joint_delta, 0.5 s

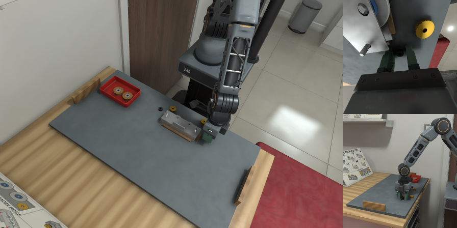R joints -27 35 112 0 33 -63, 436 196 32, 0 0 -100, -100 -1 0, 30. Torso joints 461. Camera 948 244 726, -57 -25 -78, -52 84 12

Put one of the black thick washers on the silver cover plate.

R500499500500501500470
